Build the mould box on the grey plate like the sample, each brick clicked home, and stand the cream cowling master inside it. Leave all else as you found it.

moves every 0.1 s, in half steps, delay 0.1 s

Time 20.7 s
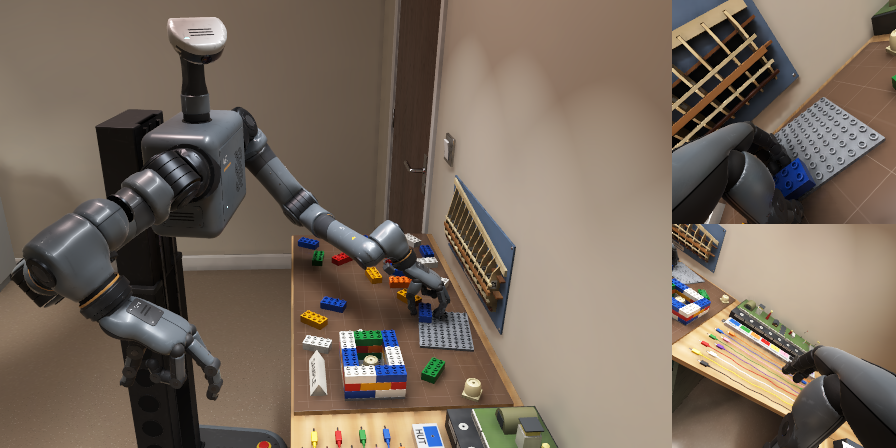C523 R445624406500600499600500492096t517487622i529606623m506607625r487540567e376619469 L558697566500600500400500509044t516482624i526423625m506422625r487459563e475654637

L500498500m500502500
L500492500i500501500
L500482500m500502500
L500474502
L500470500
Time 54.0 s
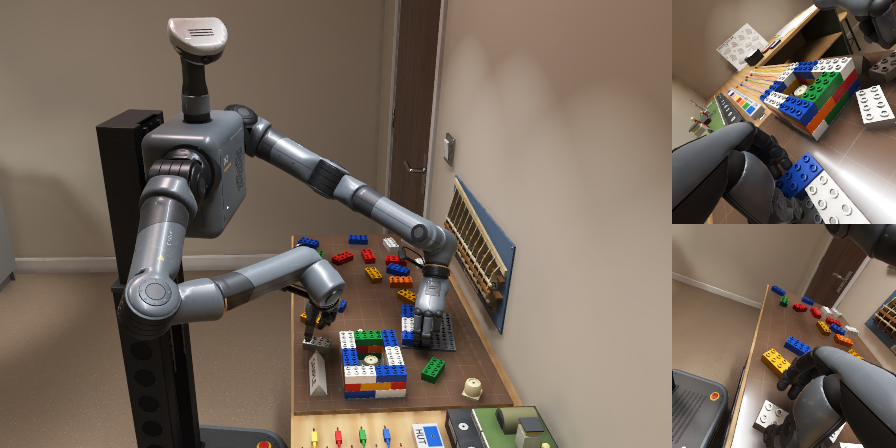C523 R488689535480598506528500596042t517517624i526576624m506576625r487540567e421628459 L552693537499600500523500597037t517481624i526427625m506428625r487458559e496624616

L493478493r500501505
L483488477r500501505
L478496470500500502500
L477502468r500501503
L483510477
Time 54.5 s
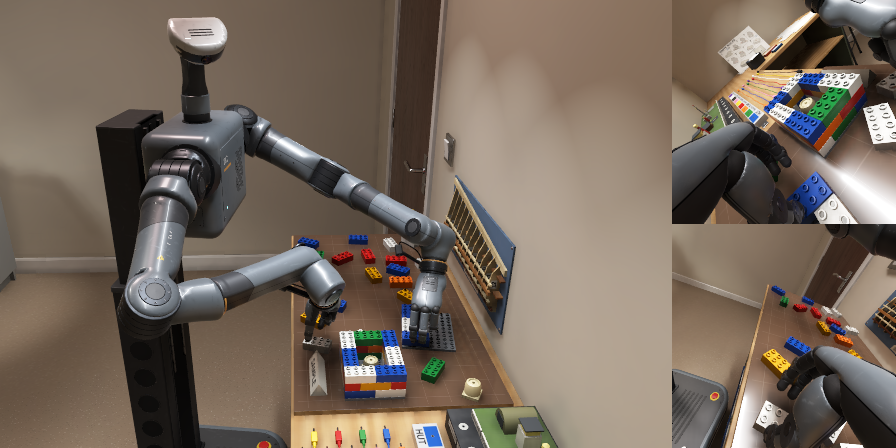C523 R488689535480598506528500596042t517518624i526576624m506576625r487540567e421628459 L549690532498600500523501597042t517483624i526424625m506424625r487460566e496624616

L490516488
L497524495
L502528500
L501532504
L501542504
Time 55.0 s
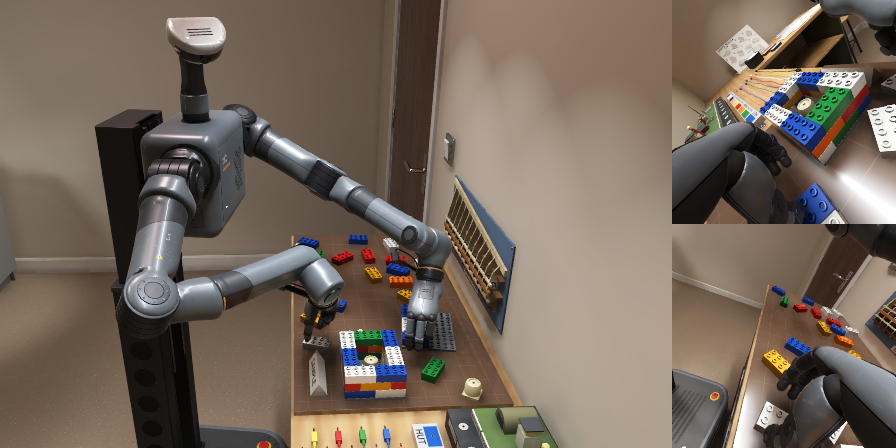C523 R487688535480598505528500596042t517517624i526576624m506576625r487540567e421628459 L547693529499600500523500597042t517483624i526424625m506424625r487460567e495624611

L503540505
L503542507
L503540507t500498500
hold
hold
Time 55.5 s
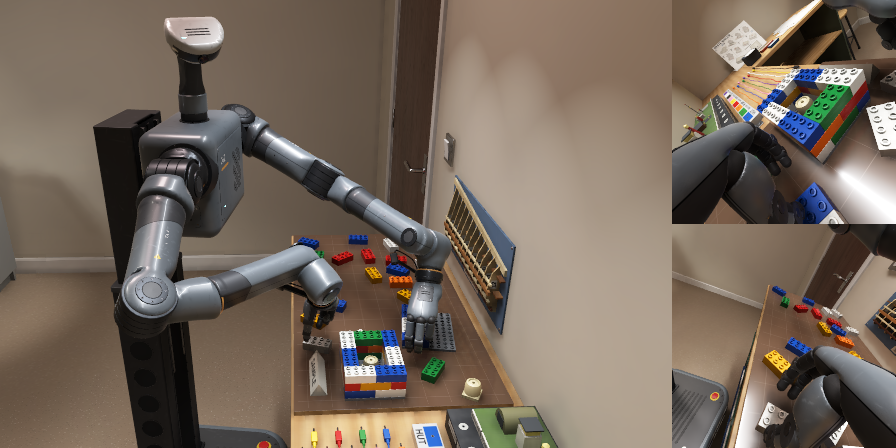C523 R487688535480598505528500596042t517517624i526576624m506576625r487540567e421628459 L547694529500600502523498597043t517484623i526424625m506424625r487460567e494623609

R505508497 L501504508t499498501e508510540
R505518497 L499472518493498503500e519512570
R502524498 L495464544t500499501e517518596
R497526504 L488474577494496501500t501500500e510524613
R495526505 L480488600t500501500
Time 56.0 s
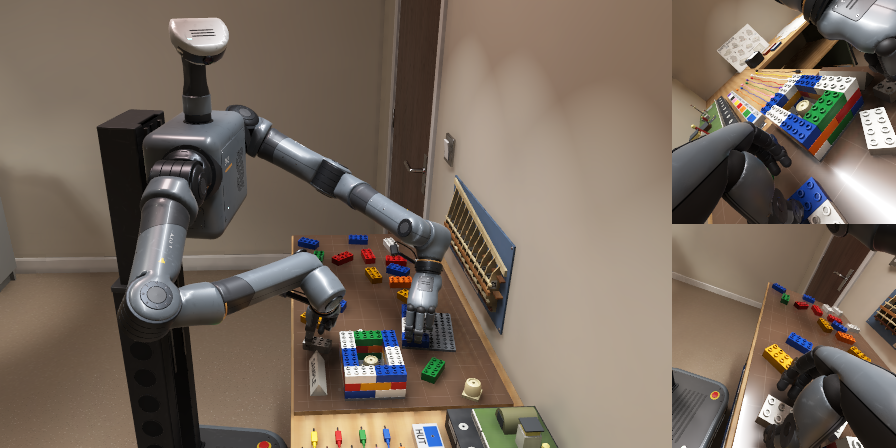C523 R488694534480598506528500596042t517517624i526576624m506576625r487540567e421630460 L546689538499600500521500598041t516481624i526424625m506424625r487460567e497627628

R498520502t500503500i500498500m500497500 L481492606498496500500
R500514498t500508500i499492500m500491500 L483498607t500501500
R502508498t500512500i499489500m500488500 L483500605502496502500
R500504498t500508500i499492500m500496500 L483500605
Rt500503499i500501500m500499499r500500499 L483500609500496500500
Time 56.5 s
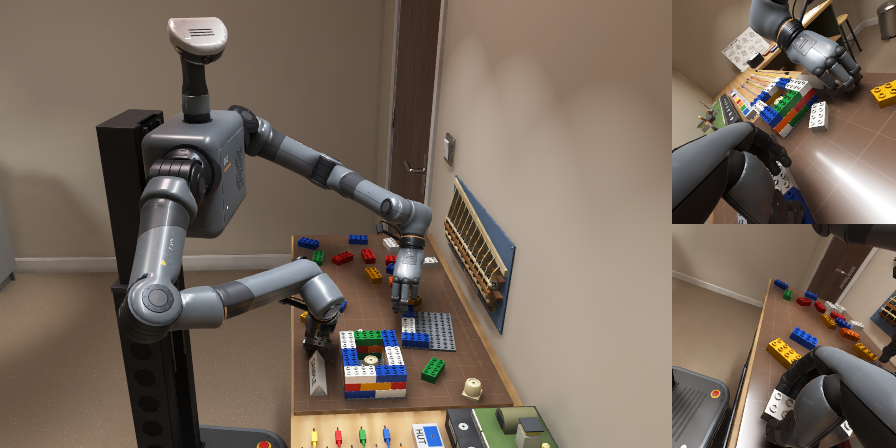C523 R488697535480598506528500596028t517524624i525569625m506569625r487540567e421631460 L541688564499600499517501599042t517482624i526424625m506424625r487460567e493631652

R498502500500500500500t500505498i500501499m500498498r500500497 L483500609500496500500e463490591
Ri500500499 L483500607
Rt500507499i500496499m500495499r500500497 L483500605502496502500
Rt500506499r500500497 L483502605
Rr500500497 L483502607500496500500
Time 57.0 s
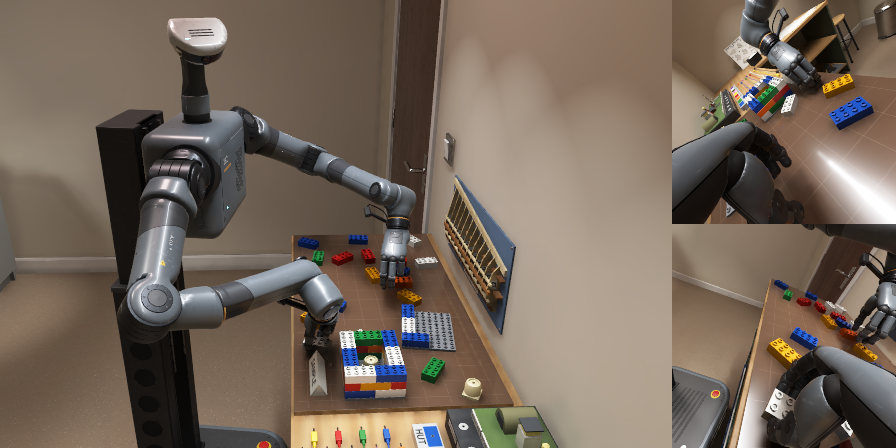C523 R487697535480598506528500596028t517525623i526569624m506569624r487540563e420631460 L535687596499600499513501599042t517483624i526424625m506424625r487460567e478628680

Rr500500497 L483502607500496500500
Ri500497500 L483502607502496500500
L485502607502496500500
Rr500501498 L483504605500496502500e452460547
L483504605500496502500
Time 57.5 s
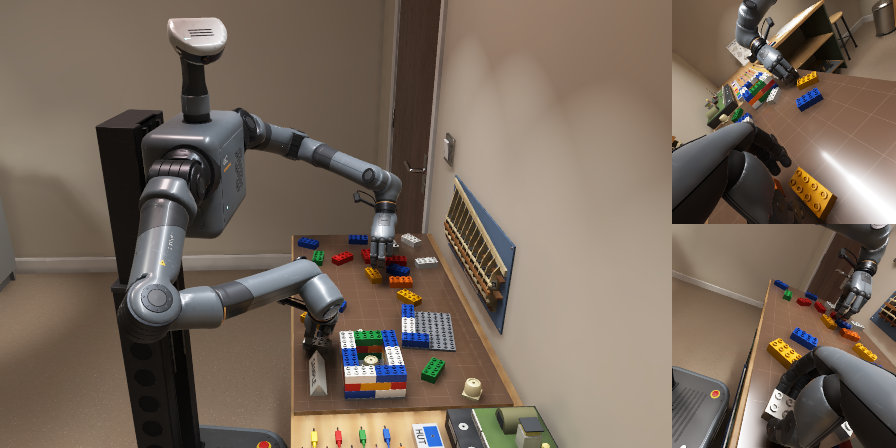C523 R487697535480598506528500596028t517525623i526569625m506569625r487540559e420631460 L529688625500600499510501600042t517483624i526424625m506424625r487460567e463620696

L485502607502496500500
L483504607502496500500
L483504607
L483504607500496500500
L485506607
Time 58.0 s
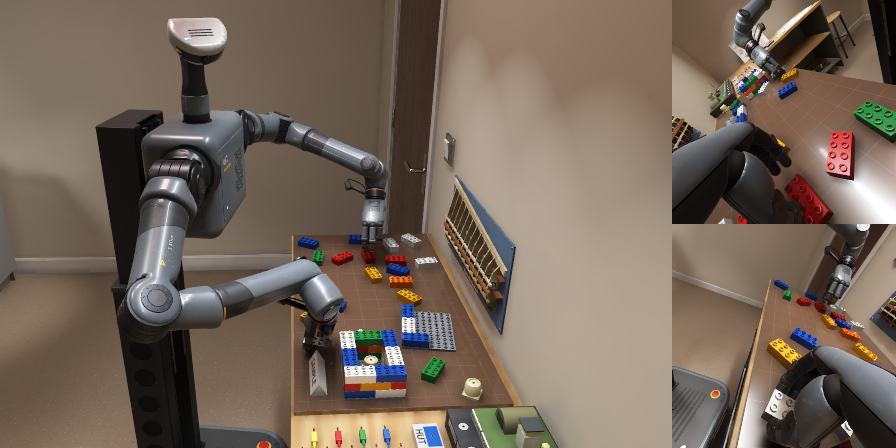C523 R487697535480598506528500596028t517525623i526569625m506569625r487541558e420631460 L524689655500600499506501600042t517483624i526424625m506424625r487460567e451610704

L485506605502496500500
L485506597502496500500e480472509
L487506585
L490504563500498500500
L493504541
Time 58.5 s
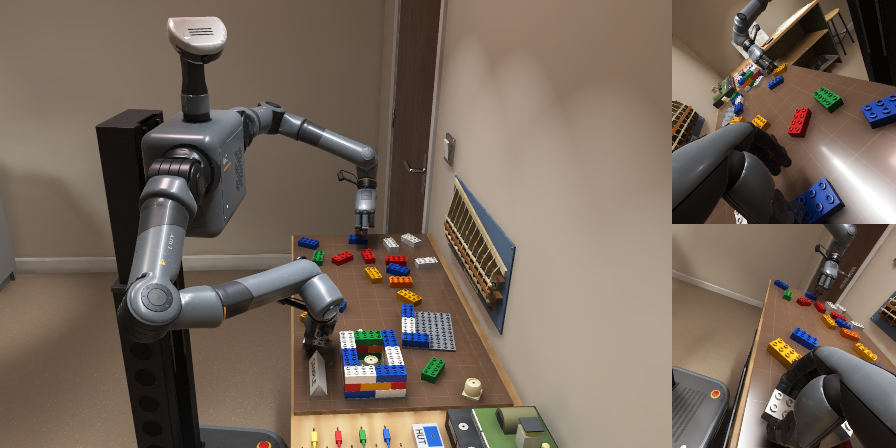C523 R487697535480598506528500596028t517524623i526569625m506568625r487541558e420631460 L520690679501600499503501600042t517483624i526424625m506424625r487460567e446604706

L497502520502498500500
hold
hold
hold
R500484500
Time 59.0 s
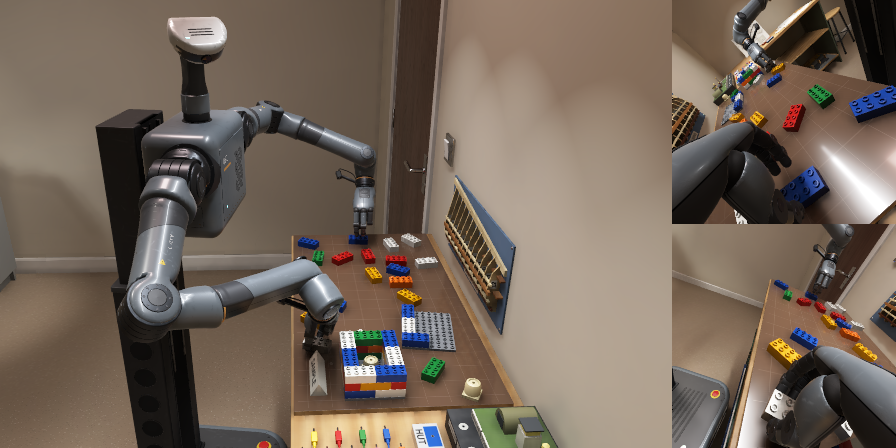C523 R487697535480598506528500596028t517524623i526569625m506568625r487541558e420631460 L520690681500600500502500600042t517483624i526424625m506424625r487460567e445604706

R500464500 L500500500
R502436500
R508414499
R536410500
R571422501
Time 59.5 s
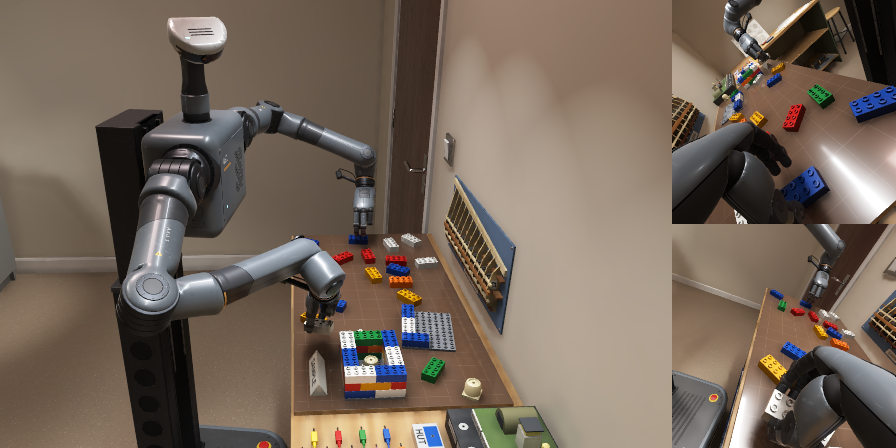C523 R491679535480598506528500596028t517524623i526569625m506569625r487541558e423625457 L519690681500600500502500600042t517483624i526424625m506424625r487460567e445604706

R599448501
R615478500
R621500501
R617512500
R615520500500498500500
